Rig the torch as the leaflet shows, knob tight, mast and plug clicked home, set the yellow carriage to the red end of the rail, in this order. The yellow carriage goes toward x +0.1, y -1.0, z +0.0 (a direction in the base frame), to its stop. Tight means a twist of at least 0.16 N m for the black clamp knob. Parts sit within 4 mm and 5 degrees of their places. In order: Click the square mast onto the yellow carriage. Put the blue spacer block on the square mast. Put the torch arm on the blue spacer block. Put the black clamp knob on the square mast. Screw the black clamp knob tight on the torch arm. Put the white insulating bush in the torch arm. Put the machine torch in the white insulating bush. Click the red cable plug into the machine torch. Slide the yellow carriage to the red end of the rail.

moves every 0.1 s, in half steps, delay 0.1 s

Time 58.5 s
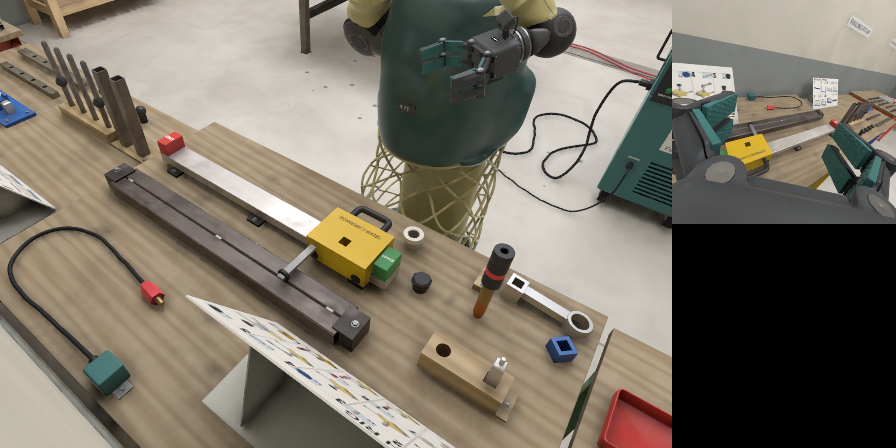C545 R547595441407523471471503596112e521511513

hold
B496500505
B487500518
B475499535
R509498505 B465498551
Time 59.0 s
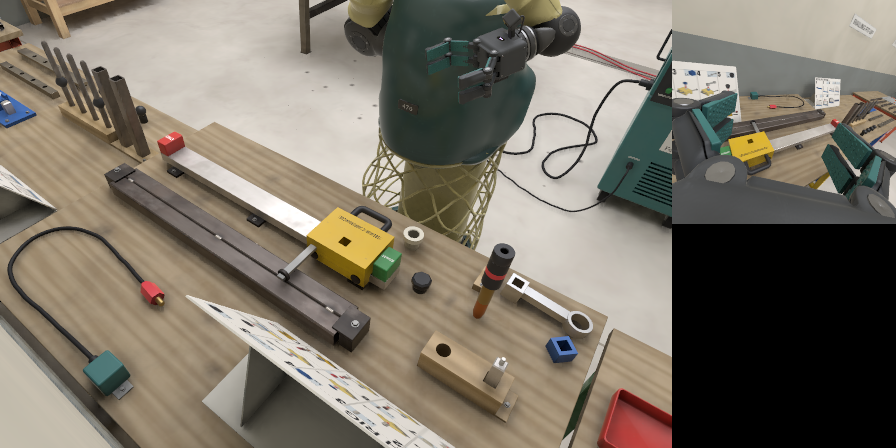C545 R556595443409524466466503594112e527511515

B457498560
R502498501 B453497564
B454497565
B458498558
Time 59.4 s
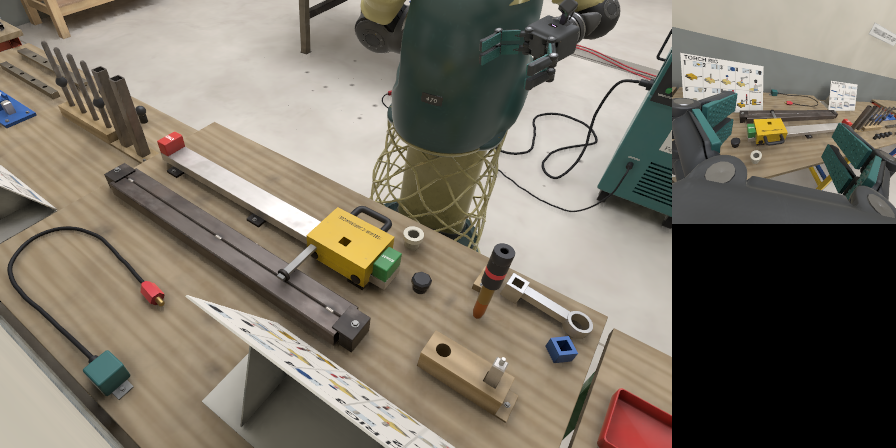C545 R589595456417523450449503586112e546511520

B465498547
B476499533
R497502497 B488500514
R493502494
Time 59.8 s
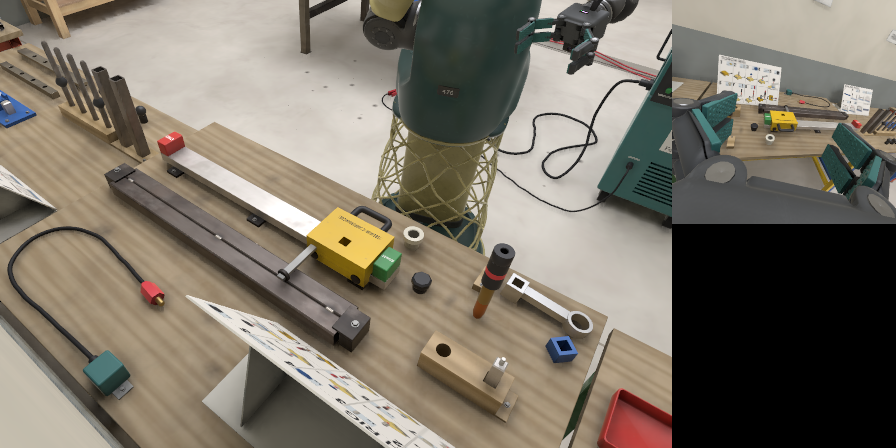C545 R605595466422523442441503580112e556511526

hold
hold
hold
hold
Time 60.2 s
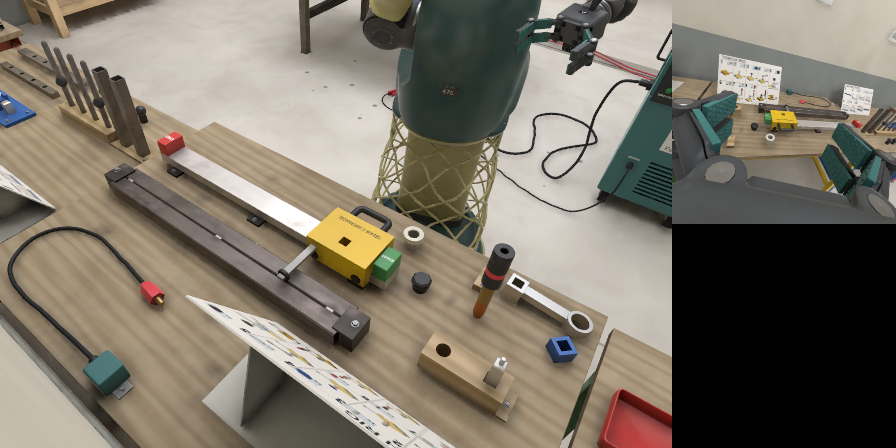C545 R605595466422523442441503580112e556511526

hold
hold
R501500502
hold
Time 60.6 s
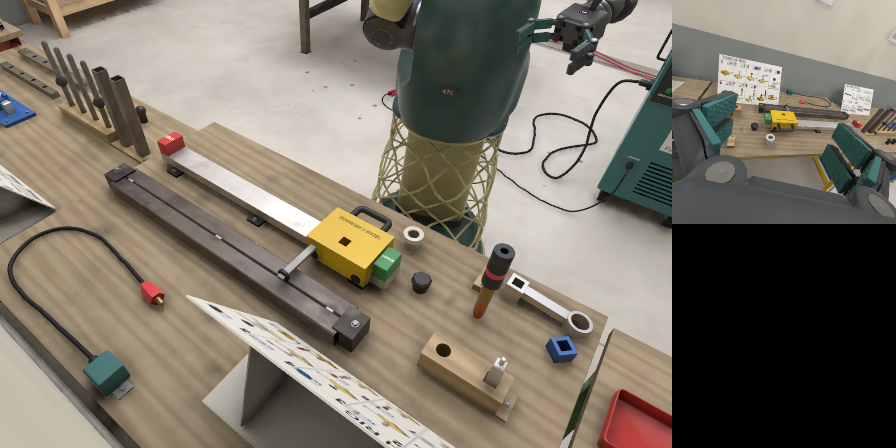C545 R605595466422523442441503580112e556511526

R500500500
R501500498
R504500493501500498500
R506500487503498497500
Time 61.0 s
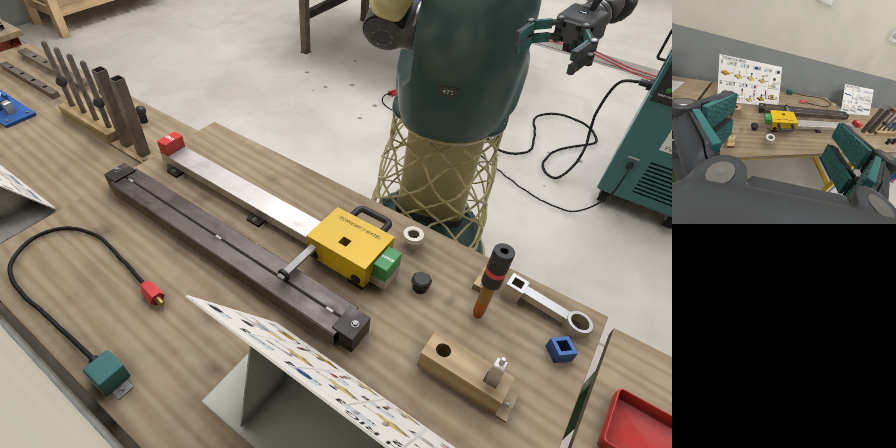C545 R605595465422524442441503580112e556512525

R510498480506496495500
R513498475506496495500e486512475
R518500468508496494500e482516468
R518500457509494492500e481518465
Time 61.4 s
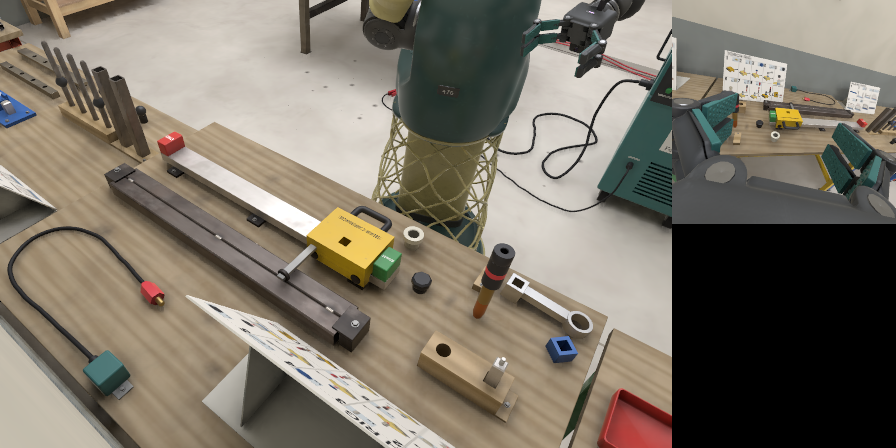C545 R608595460425530441439502579112e553514520

R520498452509492490500e478520462
R521498448511492491500e475526457
R522498440512492489500e474530453
R520498431512490487500e471534450
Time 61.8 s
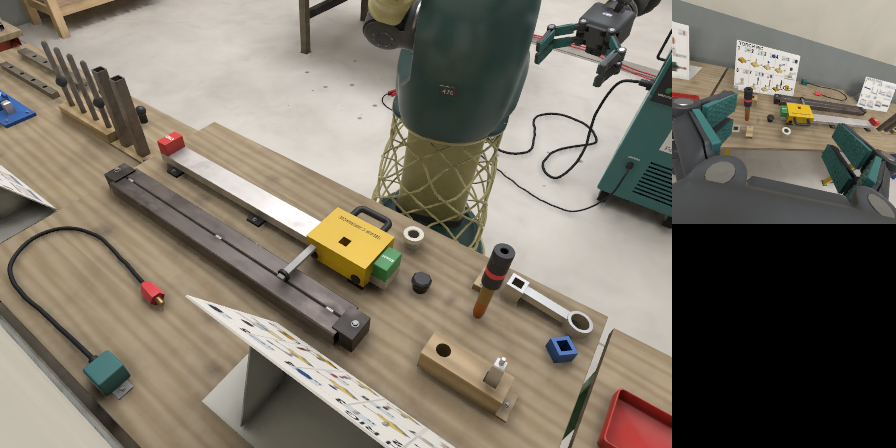C545 R612595448431540440435500576112e548519511

R518496424512490487500e467536449
R515496419510490486500e467542447
R512498414510490486500e466546444
R508500409510490486500e464550444
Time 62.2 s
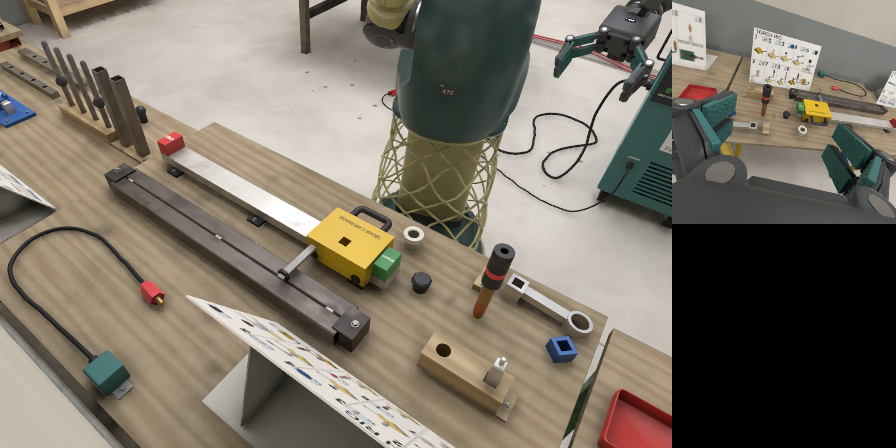C545 R615594431439552440430500572112e541528500

R500502404510490486500e464554444
R495506403510490488500e462558443
R487508399510490488500e464562446
R480512394510490488500e463566448
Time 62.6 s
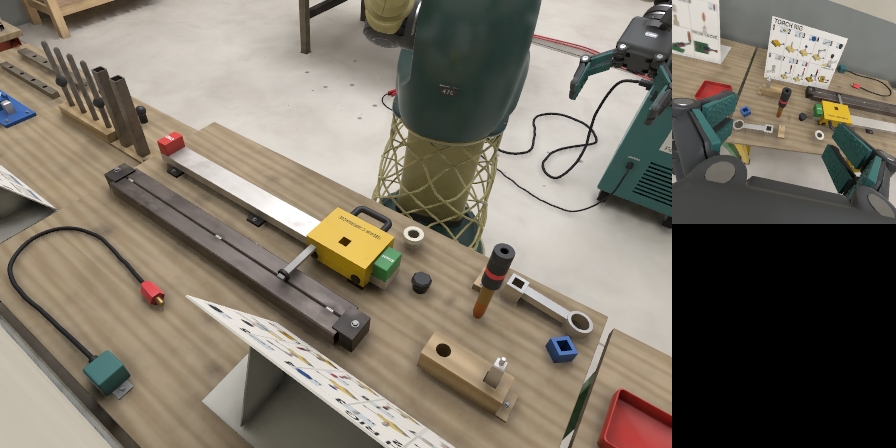C545 R614595410448563442426501567112e534541487

R472518394508492488500e462568450
R466524394507492490500e464570452
R459528397507492491500e467570455
R454534399507494491500e468572458
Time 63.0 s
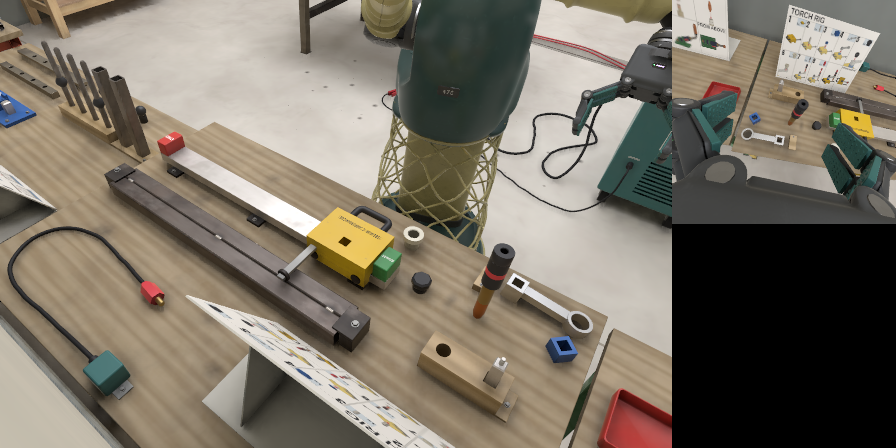C545 R607600387456570444423502563112e527556477

R448538404506496493500e469570462
R445544407504496495500e473570465
R443546415504496495500e471568471
R441550423506496495500e474566474
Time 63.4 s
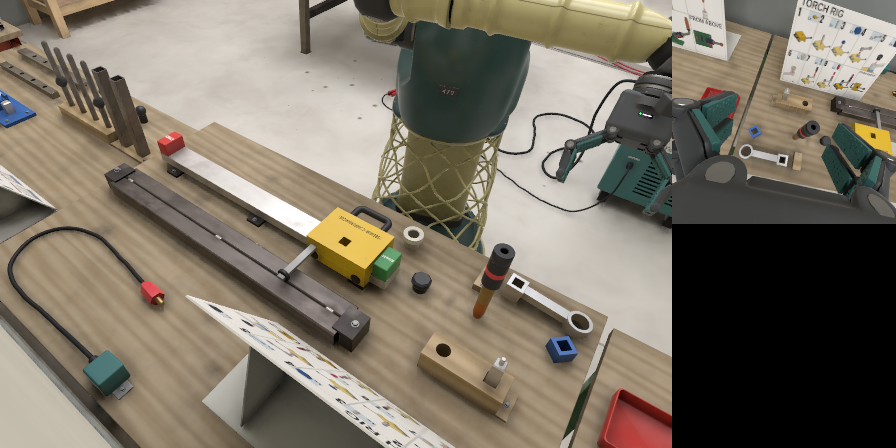C545 R596610367461575447421503562112e522571469

R441550429505498497500e478562477
R445550436502498499500e481558480
R448550443502498499500e482552484
R451548453504500499500e487546488
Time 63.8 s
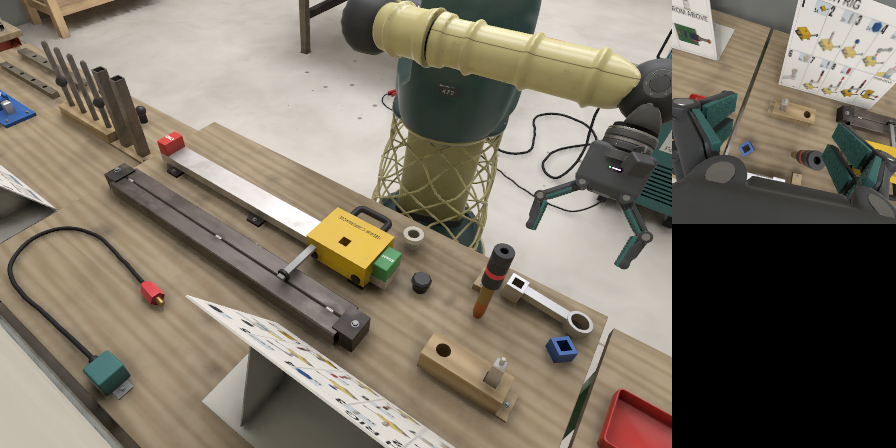C545 R583621353463578450421502561112e518584465

R455542460e489542488
R461538468502500501500e485536494
R467532476502498501500e487530494
R474524482e491520495
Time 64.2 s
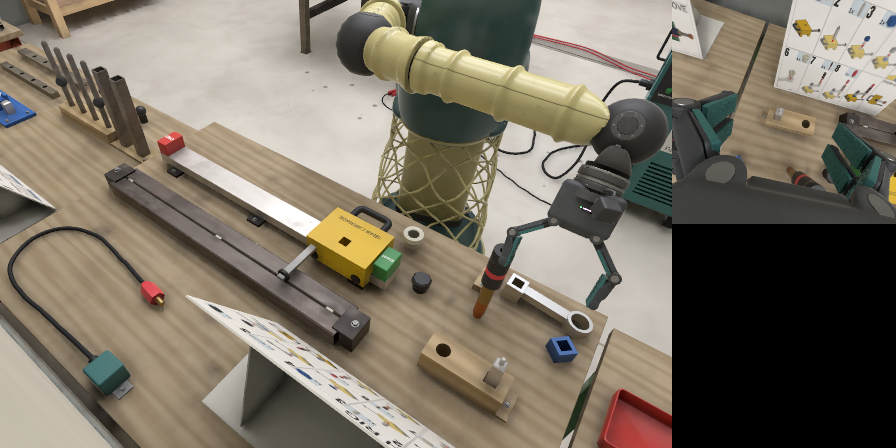C545 R574629346463580452420500561112e516592463

R485516487500500500500e494514498
R493506494e499508498
R498502499
hold
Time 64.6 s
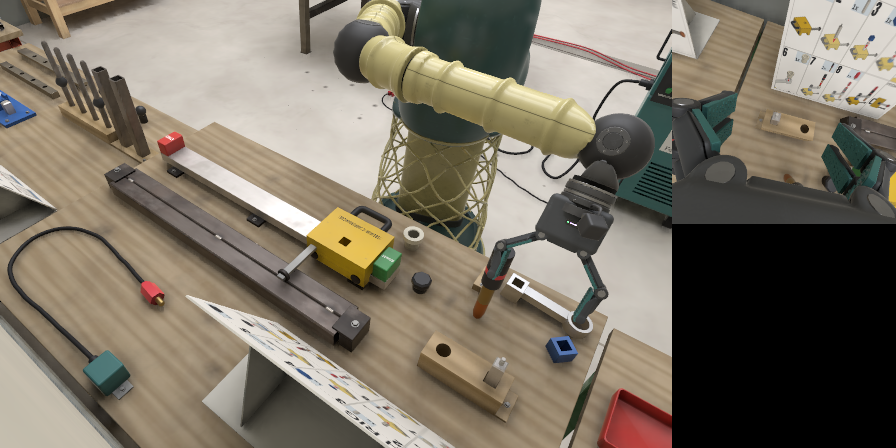C545 R572631344463580452420500561112e515594462

hold
hold
R499518496500500500460
R495538490500500500460
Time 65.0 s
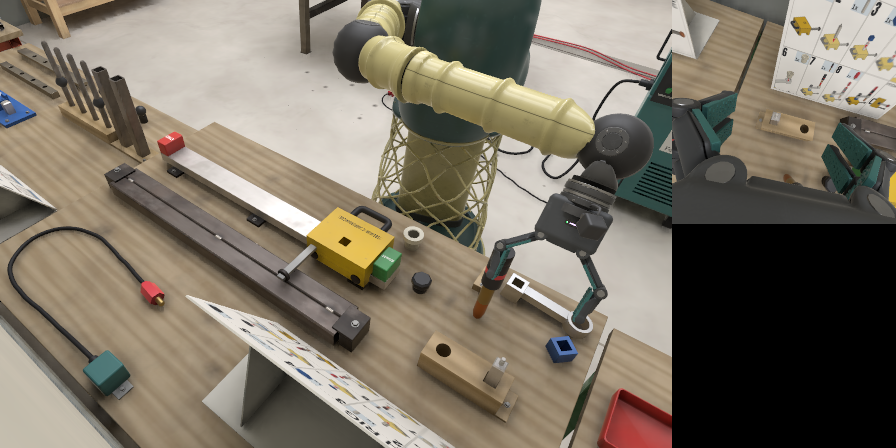C545 R572633344463580452420500561110e515595462

R492558485500500500460
R491568481500500500460
R491574481500500500479
R491574481
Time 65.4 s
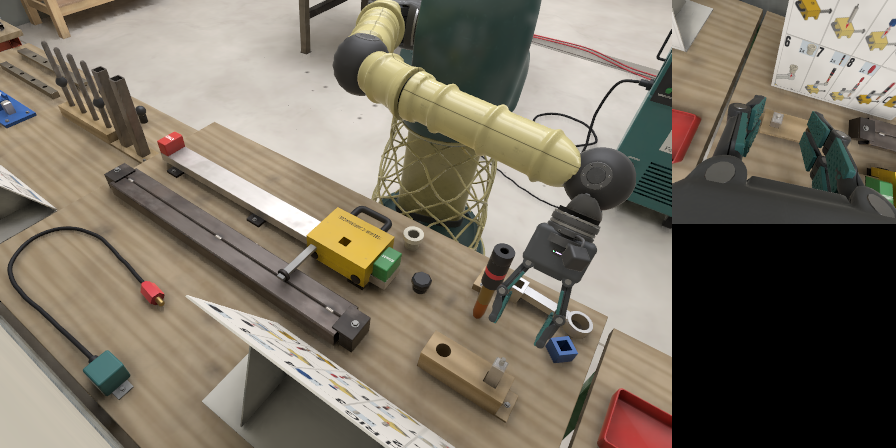C545 R570647340463580452421500561048e515602461

R489570480
R487564480499500502500
R485554479
R484544477500500500500
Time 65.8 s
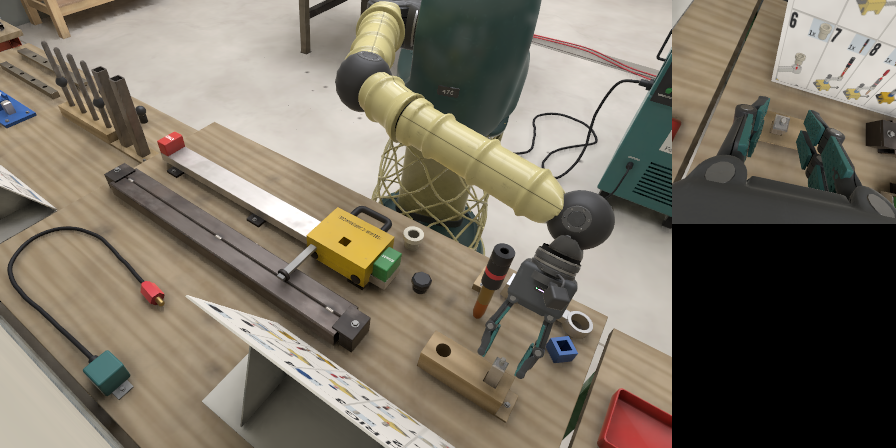C545 R567661336462580452421499561048e517610459

R487530482
R491522487
R494512492
R495506494
